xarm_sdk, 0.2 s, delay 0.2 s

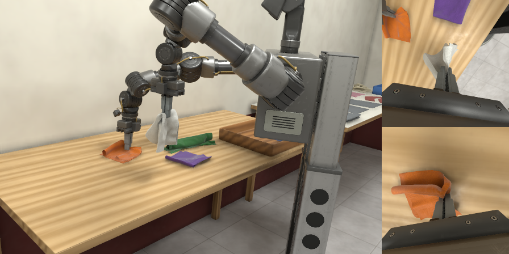R 655 -35 824, 1 7 -100, -23 -97 -7, 3. L 440 150 1040, 0 0 -100, -95 32 0, 3. Base. Camera 116 1292 1346, 19 -94 -28, -97 -22 7
right.set_servo_cartesian([655.1, -35.1, 824.2, -176.1, 0.2, -13.2])
right.set_gripper_position(20)
left.set_servo_cartesian([440.3, 150.1, 1040.3, -180.0, 0.0, -108.8])
left.set_gripper_position(24)
base.move(0.0, 0.0, 0.0)

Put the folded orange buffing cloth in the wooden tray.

right.set_servo_cartesian([655.6, -31.2, 851.1, -177.9, 0.0, -13.2])
right.set_gripper_position(1)
left.set_servo_cartesian([440.1, 150.1, 1040.2, -179.9, 0.0, -108.8])
left.set_gripper_position(3)
